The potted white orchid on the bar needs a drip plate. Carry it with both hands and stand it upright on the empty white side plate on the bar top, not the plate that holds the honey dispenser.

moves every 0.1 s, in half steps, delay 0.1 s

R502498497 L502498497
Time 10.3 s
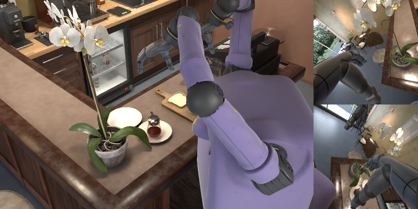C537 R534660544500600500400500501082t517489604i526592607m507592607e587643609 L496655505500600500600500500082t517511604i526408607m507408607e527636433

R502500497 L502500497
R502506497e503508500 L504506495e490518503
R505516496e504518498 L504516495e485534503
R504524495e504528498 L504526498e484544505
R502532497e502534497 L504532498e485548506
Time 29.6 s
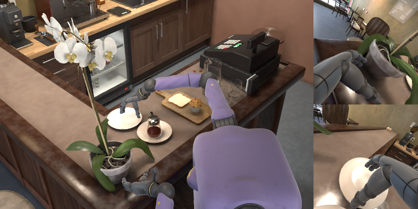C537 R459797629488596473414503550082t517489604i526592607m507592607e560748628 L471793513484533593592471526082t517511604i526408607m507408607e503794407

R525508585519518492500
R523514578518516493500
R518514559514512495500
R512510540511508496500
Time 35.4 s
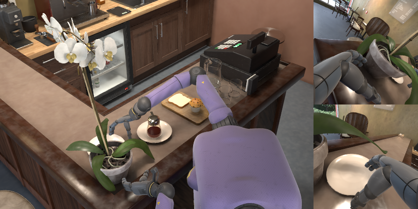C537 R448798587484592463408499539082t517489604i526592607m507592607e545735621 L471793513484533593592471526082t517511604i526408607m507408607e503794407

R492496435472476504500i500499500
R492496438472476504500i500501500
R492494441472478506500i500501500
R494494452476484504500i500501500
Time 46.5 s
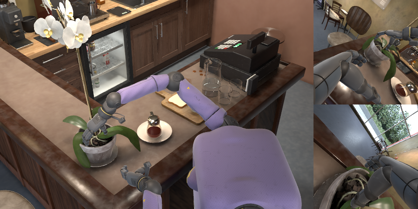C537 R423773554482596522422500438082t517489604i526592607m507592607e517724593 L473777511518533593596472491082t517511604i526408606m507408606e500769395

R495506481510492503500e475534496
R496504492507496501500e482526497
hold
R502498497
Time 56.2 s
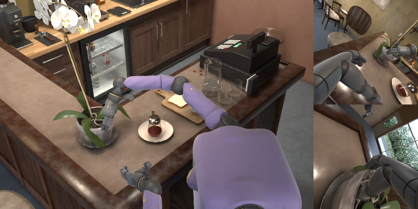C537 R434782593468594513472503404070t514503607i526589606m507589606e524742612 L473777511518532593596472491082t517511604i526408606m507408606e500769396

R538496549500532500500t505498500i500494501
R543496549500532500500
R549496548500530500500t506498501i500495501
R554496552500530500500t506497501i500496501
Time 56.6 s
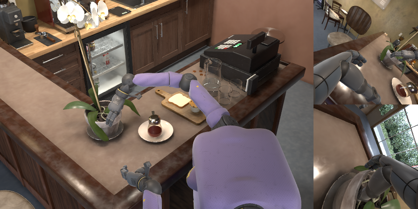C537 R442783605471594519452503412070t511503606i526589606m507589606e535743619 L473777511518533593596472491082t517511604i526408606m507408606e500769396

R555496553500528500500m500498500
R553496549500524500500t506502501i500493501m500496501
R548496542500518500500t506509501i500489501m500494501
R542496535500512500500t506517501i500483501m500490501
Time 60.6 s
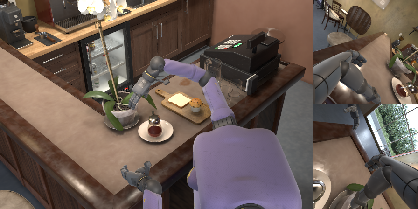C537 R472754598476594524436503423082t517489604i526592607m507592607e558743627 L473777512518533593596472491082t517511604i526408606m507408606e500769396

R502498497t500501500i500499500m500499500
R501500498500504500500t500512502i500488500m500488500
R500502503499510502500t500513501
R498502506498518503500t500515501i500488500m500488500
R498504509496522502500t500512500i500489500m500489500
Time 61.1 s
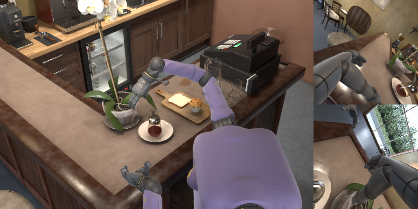C537 R472755598476594525434503425076t517494605i526586607m507586607e558744627 L473777512518533593596472491082t517511604i526408606m507408606e500769396

R497506510496526502500t500512500i500488500m500488500
R497506510496528502500t500505500i500488500m500488500
R496506512496528502500t500505500i500495500m500495500
R496508512496530502500t500503500i500496500m500496500
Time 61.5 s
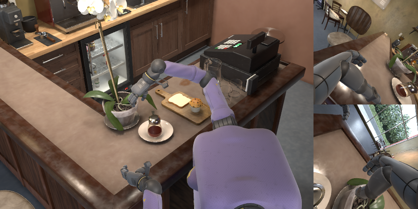C537 R471757601480594526420499440044t517510606i526570607m507570607e559745628 L473777512518533593596472491082t517511604i526408606m507408606e500769396

R494508511496530502500
R494508511496528502500t500499500m500499500
R496506512496528502500t500506499i500494498m500496499
R496508512496530502500t500502500i500499500m500499500
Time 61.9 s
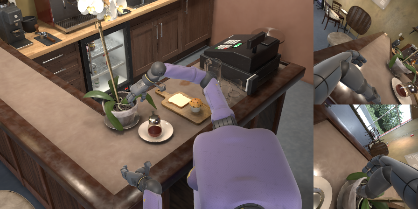C537 R469759604484595527409497459038t517513606i526567607m507567607e560746628 L473777512518533593596472491082t517511604i526408606m507408606e500769396

R496508512496530502500t500507499i500495499m500497499e493504499
R496506512498530503500t500499500i500502500m500502500
R495508514496528502500
R496506512496528502500
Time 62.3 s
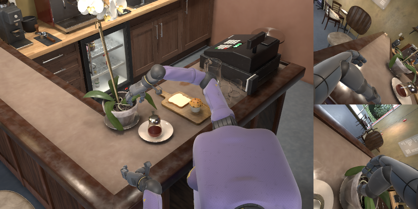C537 R468762608489596527402494480031t517517605i526564606m507564606e559747628 L473777512518533593596472491082t517511604i526408606m507408606e500769396

R496506512496530502500
R496508512496530502500
R496508512496528502500
R496508512496528502500
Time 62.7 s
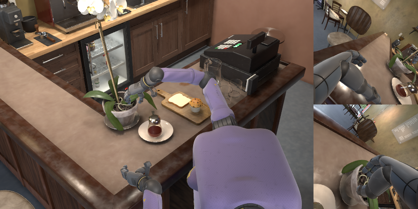C537 R466763610493596526400493500036t517515605i526566606m507566606e558746628 L473777512518533593596472491082t517511604i526408606m507408606e500769396

R496508512496530502500
R495508514496530502500
R495506514496528502500
R496506512496528502500
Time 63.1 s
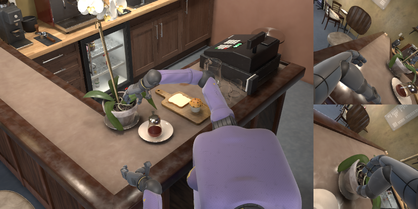C537 R465766614498597523404492525036t517514605i526566606m507566606e556744627 L473777512518533593596472491082t517511604i526408606m507408606e500769396

R496508512496530502500
R496508512496530502500
R496506512496528502500
R496510512496528502500
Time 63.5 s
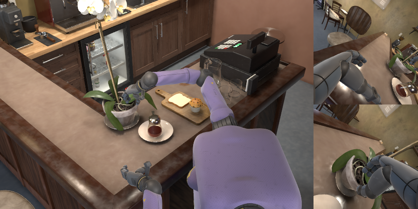C537 R463769617501598520412492546036t517514605i526566606m507566606e554741625 L473777512518533593596472491082t517511604i526408606m507408606e500769396

R496524512498526503500
R497538510498522503500
R499538504499514502500e487512500
R501532498
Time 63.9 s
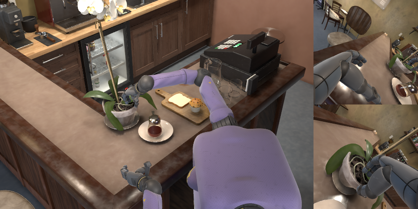C537 R462774620503598517422491562036t517514605i526566606m507566606e551740625 L473777512518533593596472491082t517511604i526408606m507408606e500769396

R504526498
R504518498
R502508497
hold
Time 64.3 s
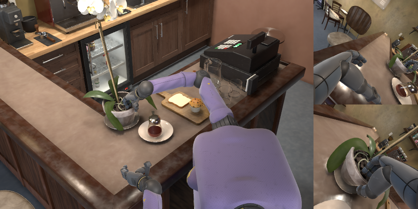C537 R462781621503598517424492564036t517514605i526566606m507566606e551743625 L473777512518533593596472491082t517511604i526408606m507408606e500769396

hold
hold
R501500498t500505500i500496500m500496500
R500504500
R503504500i500496500m500496500
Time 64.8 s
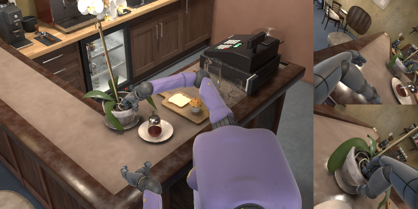C537 R462782621503598517424491564035t517515605i526566606m507566606e551743625 L473777512518533593596472491082t517511604i526408606m507408606e500769396

R504502498t500504500i500496500m500496500
R502500497i500496500m500496500
Rt500503500i500496500m500496500
Rt500503500i500496500m500496500
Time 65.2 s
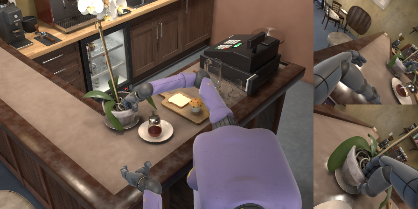C537 R462783621503598517424491564024t517520605i526560606m507560606e551744625 L473777512518533593596472491082t517511604i526408606m507408606e500769396

Rt500503500i500496500m500496500
Rt500504500i500496500m500496500
Ri500496500m500496500
Rt500503500i500496500m500496500
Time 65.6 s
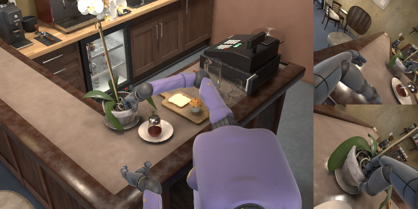C537 R462783621503598517424491564018t517523605i526556606m507556606e551744625 L473777512518533593596472491082t517511604i526408606m507408606e500769396

Rt500504500i500496500m500496500
Ri500501500m500496500
Rt499504500m500496500
R504498495500504500500t499504500i500502500m500495500
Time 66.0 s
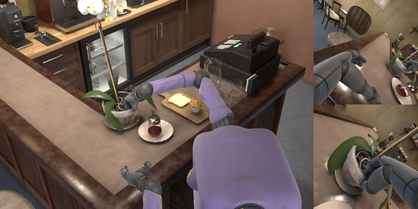C537 R461783621503598517424491564009t517527605i526552606m507552606e550744625 L473777512518533593596472491082t517511604i526408606m507408606e500769396

R502498494500506500500t500504500
R499498492500510500500t500504500
R497498488500514500500t501500500i500499500m500499500
R495496486500518500500t501505498i500495498m500497499
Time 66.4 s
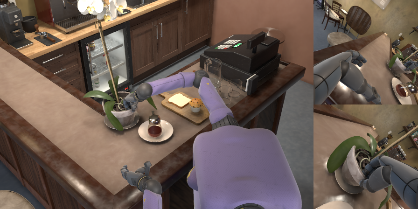C537 R461783620504599517427491568006t517531606i526552607m507552607e549742624 L473777512518533593596472491082t517511604i526408606m507408606e500769396

R494496488498518499500t501510496i500491496m500495498
R494496488500516500500t501513495i500489495m500494497
R494496488500514500500
R496496489500512500500m500495498
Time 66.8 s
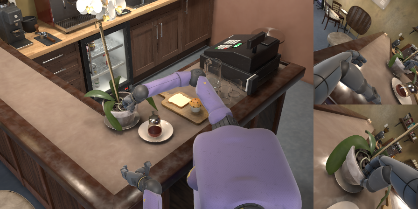C537 R460783619507599516435492576003t517533605i526552606m507552606e544738622 L473777512518533593596472491082t517511604i526408606m507408606e500769396

R496496492499508502500
hold
hold
hold
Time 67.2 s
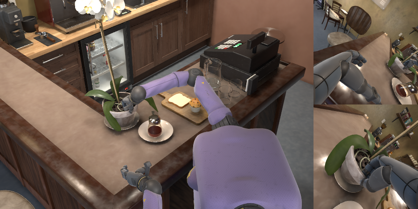C537 R459783618507599515442492581002t517533605i526551606m507551606e542737620 L473777512518533593596472491082t517511604i526408606m507408606e500769396

R504494498t501506498i500495498m500498499
Rt500501500i500501500m500501500
Rt500498500i500502500m500502500
R504494498t500496500i500504500m500504500
R503488500t500488500i500510500m500510500
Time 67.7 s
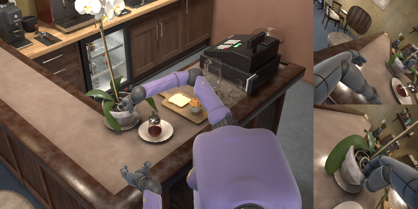C537 R459783618507599515441492581005t517532605i526553606m507553606e542737620 L473777512518533593596472491082t517511604i526408606m507408606e500769396

R503484500t500475500i500523500m500519500
R504478498t500466501i500530500m500527501
R504472498t500468499i500530500m500523501
R505460496m500519499
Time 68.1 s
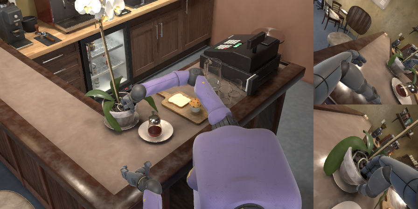C537 R459781618507599515441492581044t517511606i526571607m507571607e542736620 L473777512518533593596472491082t517511604i526408606m507408606e500769396

R508450493t500489497m500512499
R517444485
R528440476
R544442463503500500500t500499500e513488500
